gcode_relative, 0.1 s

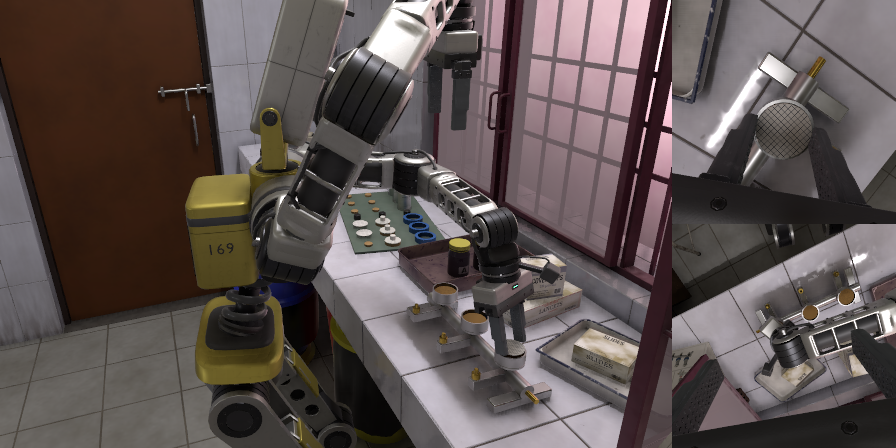R 303 -157 1324, 0 0 -100, 0 100 0, 110. L 423 -207 924, 14 -20 -97, -83 -55 0, 45. Base. Camera 40 -963 1506, 10 91 -40, 99 -12 -4

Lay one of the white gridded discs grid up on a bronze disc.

T2 G91 G1 X0.0 Y0.0 Z0.0 A0.0 B0.0 C0.0 S57.2
